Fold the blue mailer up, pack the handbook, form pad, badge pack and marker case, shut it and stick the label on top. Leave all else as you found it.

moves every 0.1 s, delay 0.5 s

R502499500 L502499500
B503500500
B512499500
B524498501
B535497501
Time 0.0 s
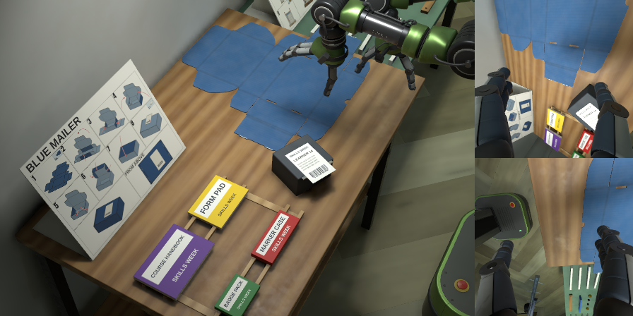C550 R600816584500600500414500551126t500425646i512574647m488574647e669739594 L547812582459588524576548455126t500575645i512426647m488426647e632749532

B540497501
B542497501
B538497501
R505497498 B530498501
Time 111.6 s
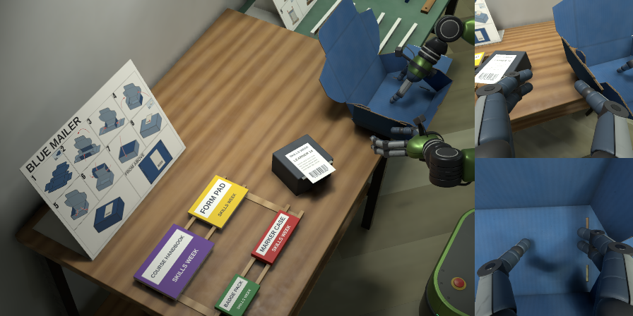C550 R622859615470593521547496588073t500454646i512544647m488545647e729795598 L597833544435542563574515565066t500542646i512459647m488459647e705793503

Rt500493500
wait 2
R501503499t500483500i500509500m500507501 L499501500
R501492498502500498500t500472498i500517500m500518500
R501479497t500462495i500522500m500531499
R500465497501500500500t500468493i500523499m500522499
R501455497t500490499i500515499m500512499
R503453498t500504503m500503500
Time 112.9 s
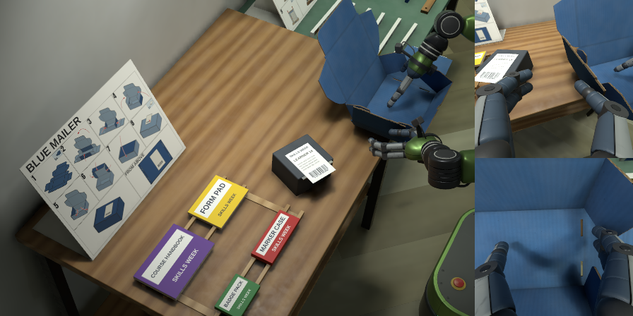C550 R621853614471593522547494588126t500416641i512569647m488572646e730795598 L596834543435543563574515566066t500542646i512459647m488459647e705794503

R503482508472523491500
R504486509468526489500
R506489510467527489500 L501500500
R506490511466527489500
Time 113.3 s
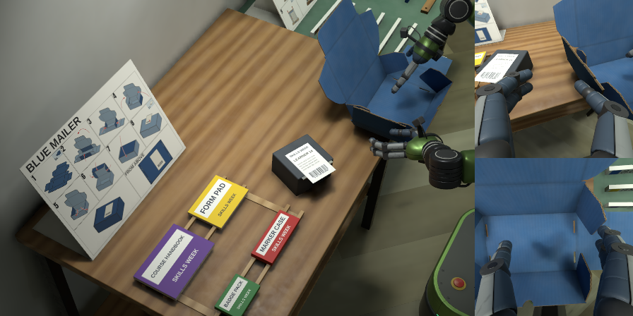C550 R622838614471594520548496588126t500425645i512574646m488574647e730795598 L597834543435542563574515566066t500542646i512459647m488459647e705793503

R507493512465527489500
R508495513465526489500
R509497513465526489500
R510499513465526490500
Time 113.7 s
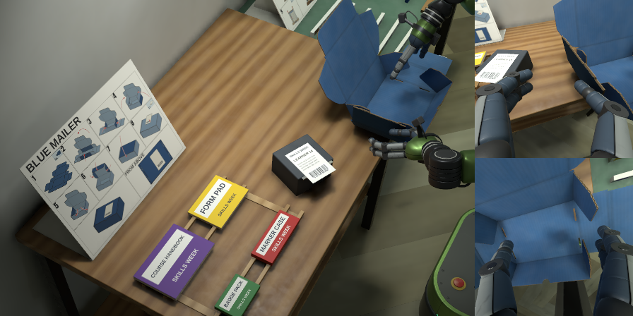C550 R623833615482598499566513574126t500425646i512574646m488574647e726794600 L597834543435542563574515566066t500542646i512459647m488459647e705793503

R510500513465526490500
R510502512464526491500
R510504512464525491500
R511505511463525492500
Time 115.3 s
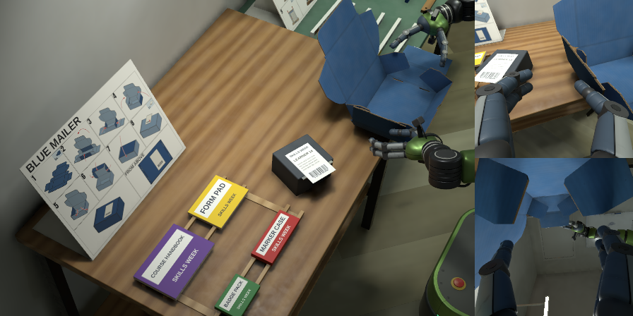C550 R633834627450517415586497449126t500425646i512574646m488574647e732795606 L597834543435542563574515566066t500542646i512459647m488459647e705793503

hold
hold
R501500499
hold
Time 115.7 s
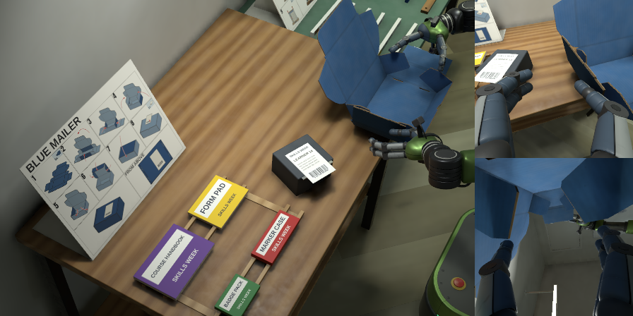C550 R632836624446510417583493445126t500425646i512574646m488574647e733795604 L597834543435542563574515566066t500542646i512459647m488459647e705793503

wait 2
R500503499500504499500
R500506498500507499500
R500509497500507499500
R500509497
R500507497500501500500
R500505497500497500500
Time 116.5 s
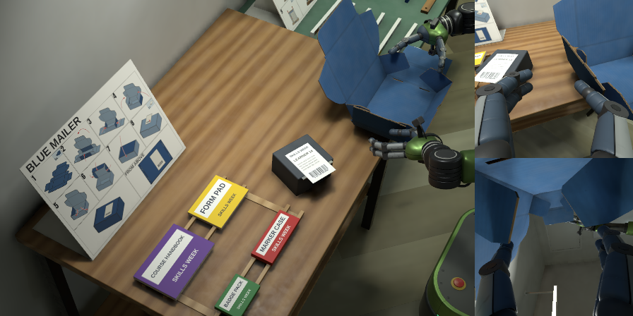C550 R632837624446510417583493445126t500425646i512574646m488574647e732795605 L597834543435542563574515566066t500542646i512459647m488459647e705793503

R499504495500495500500
R499504494500493500500
R499504494500493500500
R499505494500492500500
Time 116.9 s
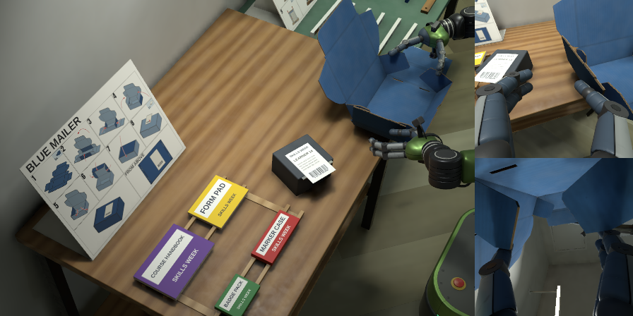C550 R632839624441511420579492440126t500425646i512574646m488574647e734795602 L597834543435542563574515566066t500542646i512459647m488459647e705793503

R498506494499493499500t500499500
R499507494499493499500
hold
Ri500500501
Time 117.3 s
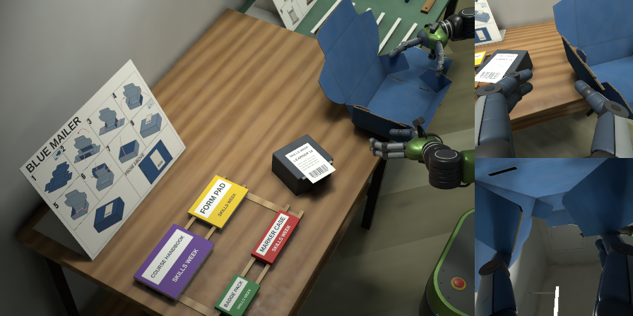C550 R631840622444511418582493443126t500425646i512574646m488574647e732795605 L597834543435542563574515566066t500542646i512459647m488459647e705793503

Rt500499499
hold
hold
R501506499t500498499
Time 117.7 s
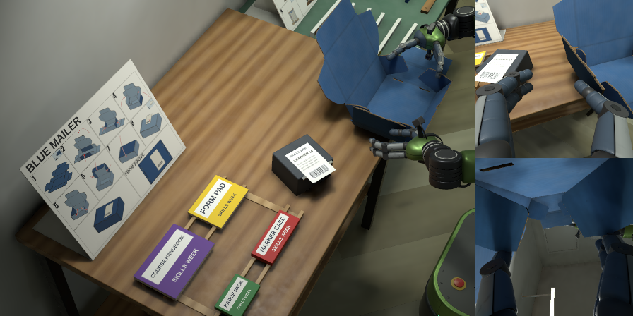C550 R631840621449511415585494448126t500425646i512574646m488574647e729794607 L597834543435542563574515566066t500542646i512459647m488459647e705793503

Rt500501500i500497500m500498500
R501507499t500510500i500489500m500489500
R500508499498499498500t500511500i500489499m500488500
R500509499t500510499i500491498m500489499
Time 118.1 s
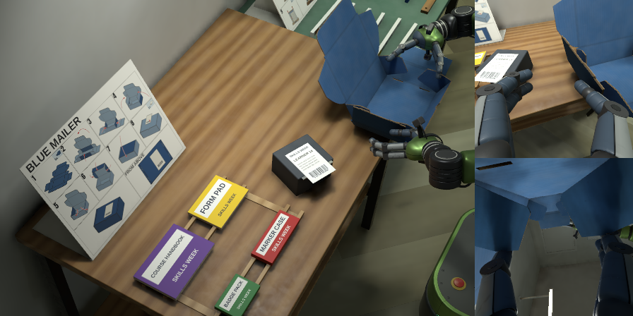C550 R631840621451511413587494450126t500426646i512574647m488574647e729794608 L597834543435542563574515566066t500542646i512459647m488459647e705793503

Rt500509499i500491499m500490499
Rt500510499i500489499m500489499
R502508499t500510499i500488500m500488500
R501508499t500511499i500488500m500487500
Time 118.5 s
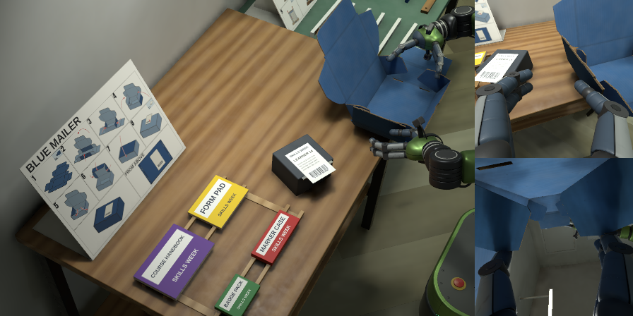C550 R630840621451511413587494451124t500429646i512569648m488570647e728794608 L597834543435542563574515566066t500542646i512459647m488459647e705793503

R501508499t500512500i500487500m500487500
Rt500512500i500488500m500487500
R501507499t500512500i500488500m500488500
Rt500512500i500488500m500488500
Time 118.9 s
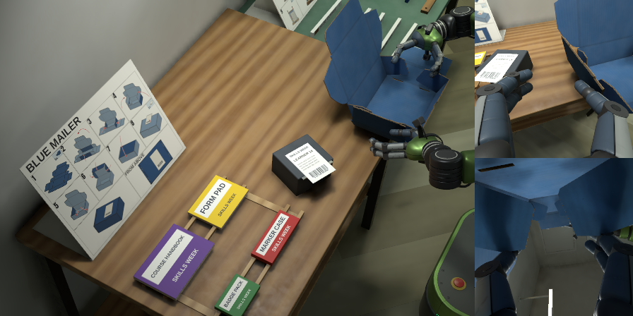C550 R630841621452511413587494451093t500445646i512556647m488555646e728794608 L597834543435542563574515566066t500542646i512459647m488459647e705793503

Rt500512500i500488500m500488500
Rt500511500i500488500m500488500
R501504499499500499500t500504500i500488500m500488500
Rt500504500i500495500m500494500
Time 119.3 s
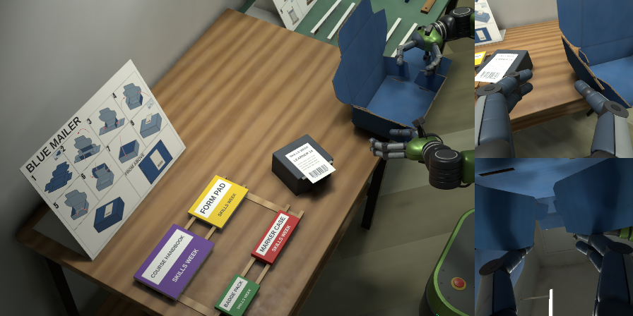C550 R630842621452511413587493451057t500464645i512538646m488539646e727794609 L597834543435542563574515566066t500542646i512459647m488459647e705793503

Ri500495500m500496500
R501502500
R501502500500500499500t500510496i500490497m500491497
Rt500518492i500484494m500485495
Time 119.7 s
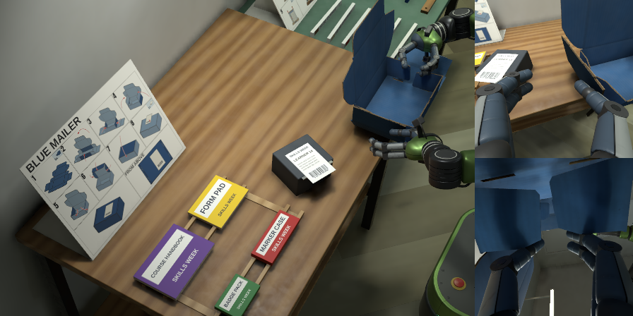C550 R630843621452511413587492451028t500479645i512524647m488525646e727794609 L597834543435542563574515566066t500542646i512459647m488459647e705793503

Rt500515494i500486495m500487496
R500502499t500506498i500492498m500494499
R500502499499500500500t500495503i500499501m500501501
Rt500491504i500503502m500504502
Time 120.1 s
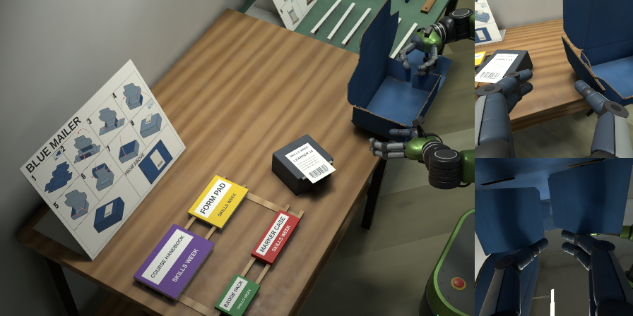C550 R630843621452511413587492451020t500482645i512520647m488520646e727794609 L597834543435542563574515566066t500542646i512459647m488459647e705793503

Rt500490504i500504502m500505502
R501503500500501499500t500491504i500505502m500505502
Rm500504501
R501504500t500493503i500505501m500503501
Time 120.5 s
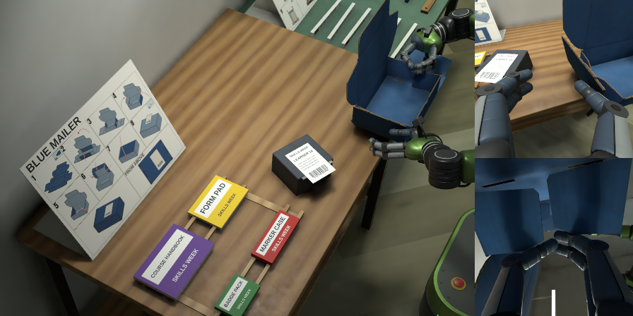C550 R630843621452511413587491451000t500497639i512508643m488507643e727793609 L597834543435542563574515566066t500542646i512459647m488459647e705793503

R500505500499500499500t500493502m500503501
Ri500504501
R500506500499500498500t500493502
R500507500499500498500
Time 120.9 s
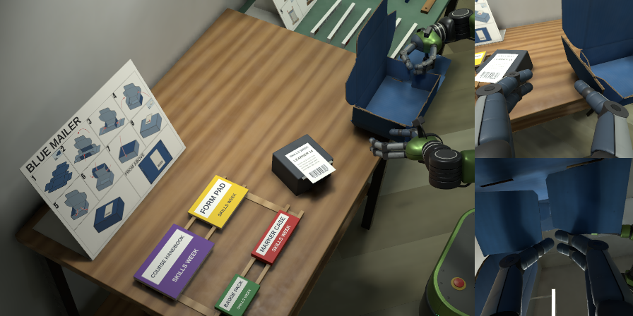C550 R630843621452511413587491451004t500491642i512511645m488512645e727794609 L597834543435542563574515566066t500542646i512459647m488459647e705793503

Rm500501500
R500508500498500498500i500503501
R500509500498500497500
R500510500
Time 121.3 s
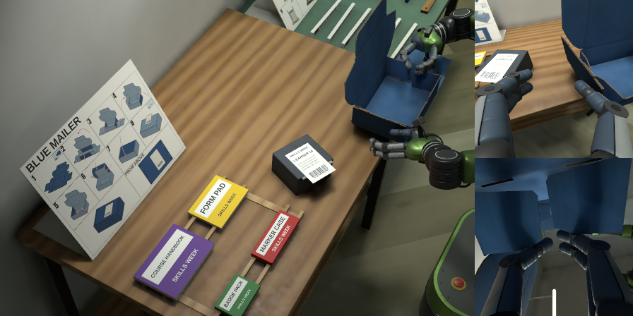C550 R630843621451511413586491450007t500490643i512513645m488515646e727794609 L597834543435542563574515566066t500542646i512459647m488459647e705793503

R500510500498500497500
R500511500497501497500
R500511500497501496500t500491503i500504501
R500511500
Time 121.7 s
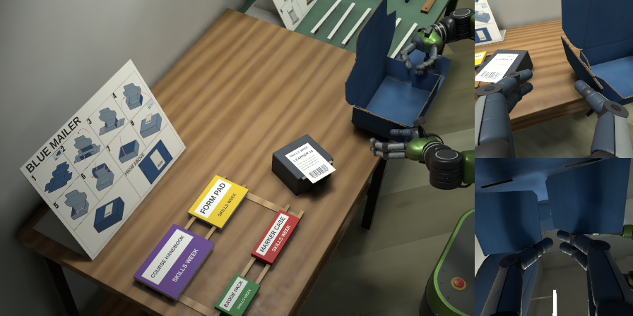C550 R630843621451511414586490450007t500491643i512513646m488516646e727794609 L597834543435542563574515566066t500542646i512459647m488459647e705793503

R500511501
R499511501
hold
hold
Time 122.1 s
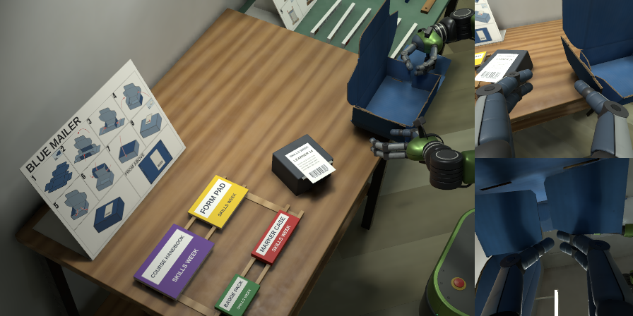C550 R630844621450511414585488449005t500492642i512513646m488516646e727794608 L597834543435542563574515566066t500542646i512459647m488459647e705793503

hold
hold
R503508498500500501500
R503506498
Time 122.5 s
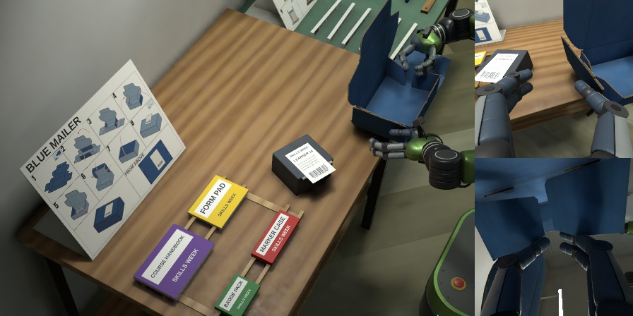C550 R629844621450511414584484449016t500485645i512519647m488516646e727794609 L597834543435542563574515566066t500542646i512459647m488459647e705793503

R503500498501500502500
R502494498502500503500
R501487499503501504500
R500481500502501505500
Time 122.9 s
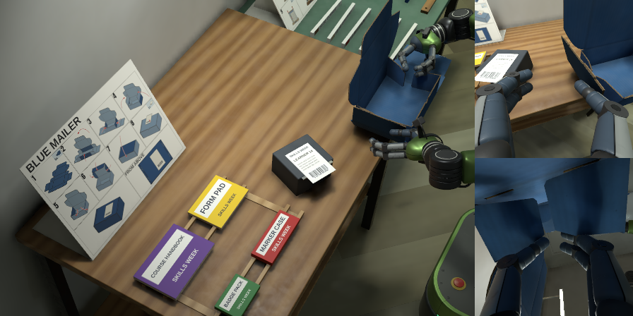C550 R629845621450511414584483449016t500484645i512519647m488516646e727793609 L597834543435542563574515566066t500542646i512459647m488459647e705793503

R500478500502501505500
R500480499501501504500t500499500m500501501
hold
hold
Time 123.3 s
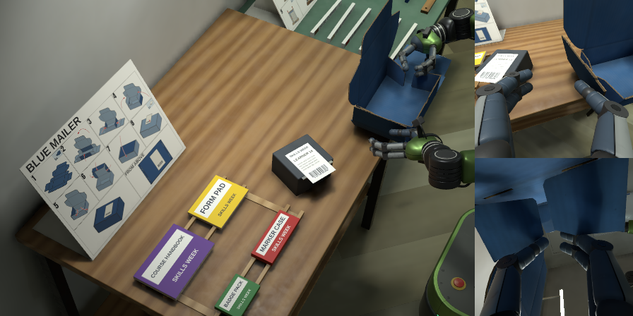C550 R630844621450511414584484449017t500483645i512518647m488516646e728794608 L597834543435542563574515566066t500542646i512459647m488459647e705793503

hold
R501499500
hold
hold
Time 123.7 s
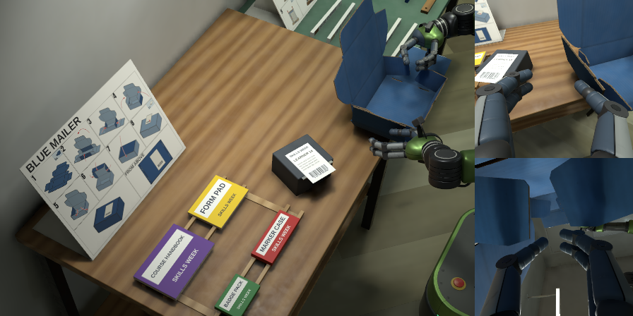C550 R629838621448511415584488447017t500482646i512517647m488517647e730795606 L597834543435542563574515566066t500542646i512459647m488459647e705793503

L502498499
L502498498
hold
hold
L501499499
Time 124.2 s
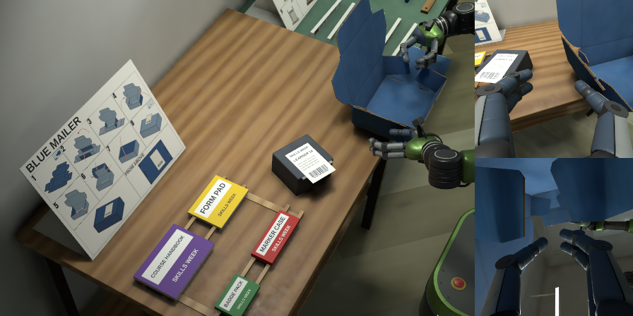C550 R629837621448511415584489447018t500482646i512517647m488517647e731795605 L597834543435542563574515566066t500542646i512459647m488459647e705793503

hold
hold
R501499500
hold
L502499499
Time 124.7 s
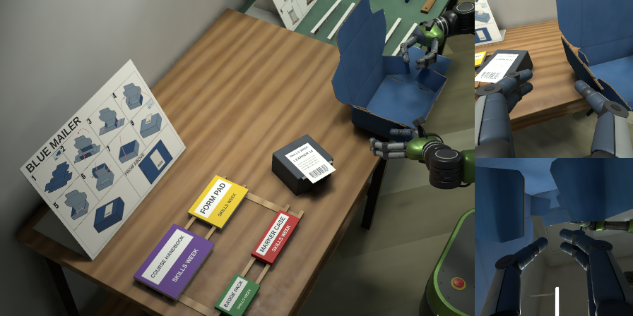C550 R629837621448511415584489447018t500482646i512517647m488517647e731795605 L597834543435542563574515566066t500542646i512459647m488459647e705793503

L503498499
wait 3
R501500500501500501500t500498500i500501500m500501500
R502500500t500490500i500510500m500510500
Rt500482500i500518500m500518500
R503500500500501501500t500476500i500525500m500525500
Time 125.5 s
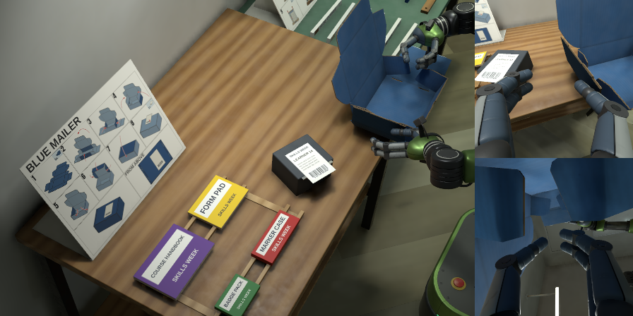C550 R629837621448511415584489447018t500482646i512517647m488517647e731795605 L597833543435542563574515566066t500542646i512459647m488459647e706793503

R503499500t500473500i500527500m500527500
R503500500500501501500t500472500i500528500m500528500
R503500500t500472499i500527499m500524499
R503500500501500501500t500478500i500525499m500525499
R503500501i500516499
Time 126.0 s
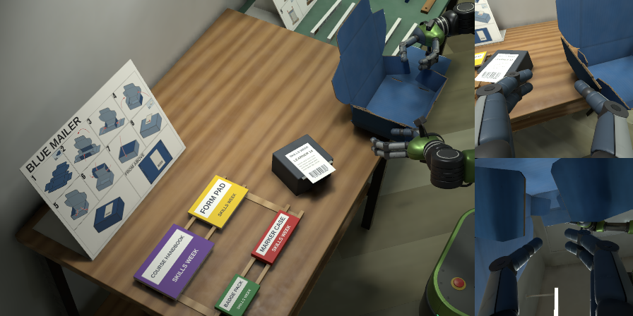C550 R629837621448511415584490447042t500470646i512529647m488529647e731795605 L597833543435542563574515566066t500542646i512459647m488459647e706793503

R503499501501500501500t500492499
R503500501
Rt500498500
R502500500500500501500
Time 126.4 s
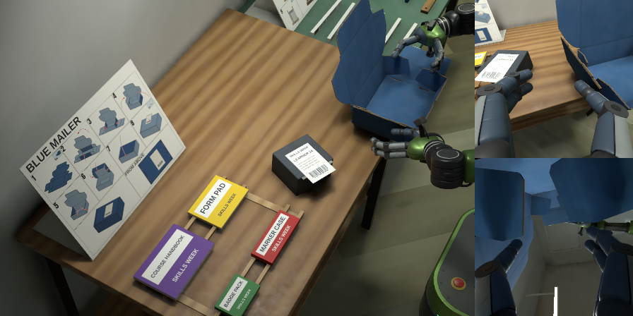C550 R630837622447510416584491446108t500436646i512562647m488560647e732795605 L597833543435542563574515566066t500542646i512459647m488459647e706793503

hold
hold
hold
R501505501500502499500
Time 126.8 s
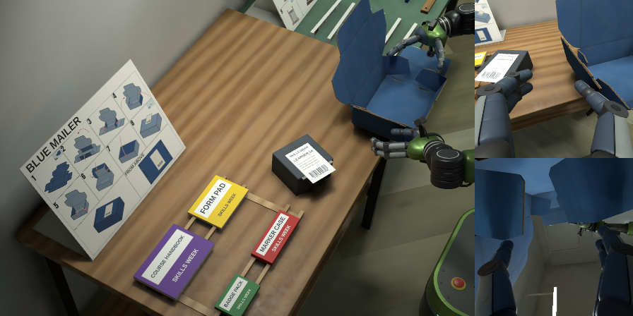C550 R631837622447511416584492446126t500425645i512574646m488574647e732795604 L597833543435542563574515566066t500542646i512459647m488459647e706793503

R501511502499504499500
R501515502
R501514501500502499500
R500510500500500499500
R500507498500498500500
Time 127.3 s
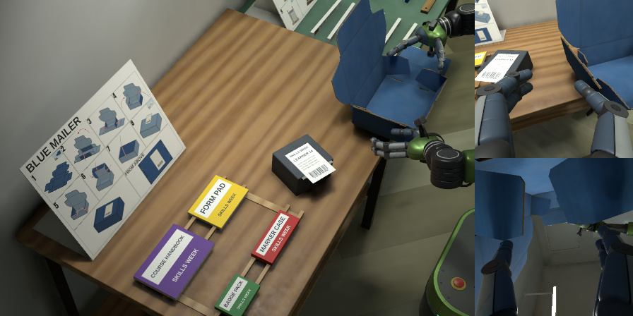C550 R631838622447510416584492446126t500425646i512574646m488574647e732795605 L597833543435542563574515566066t500542646i512459647m488459647e706793503

R500507496500497499500
R500507496500496499500t500500499
R499507496499496498500
R499508496499496498500
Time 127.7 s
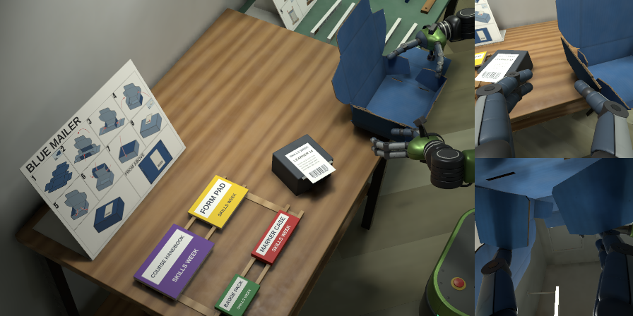C550 R631841623444510418582492444126t500425646i512574646m488574647e731795605 L597833543435542563574515566066t500542646i512459647m488459647e706793503

hold
hold
hold
Rt500498500
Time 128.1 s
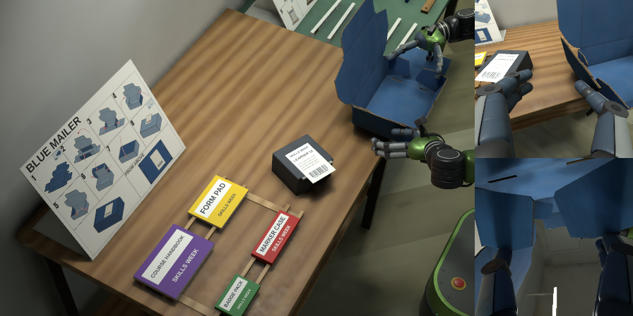C550 R631842622446511416584493446126t500426646i512574646m488574647e730794606 L598833543435542563574515566066t500542646i512459647m488459647e706793503

hold
hold
Rt500498499
Ri500500501
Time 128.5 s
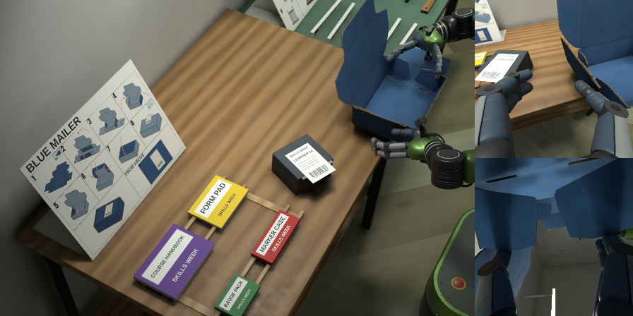C550 R630842622449511415585493448126t500426645i512574646m488574647e728794608 L598833543435542563574515566066t500542646i512459647m488459647e706793503

Rt500506500i500493501m500493500
R502508498t500512500i500487500m500488500
Rm500489500
R501509498t500510499i500490499m500490499
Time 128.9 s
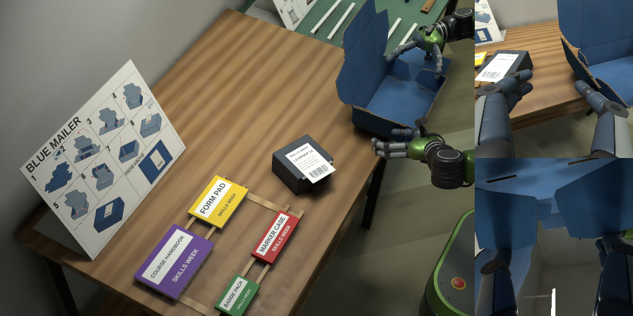C550 R630842622449511415585493448126t500425646i512574646m488574647e728794608 L598833543435542563574515566066t500542646i512459647m488459647e706793503

Rt500510499i500489499m500490499
Rt500510499i500488500m500489499
Rt500511500i500487500m500488500
Rt500512500i500487500m500487500
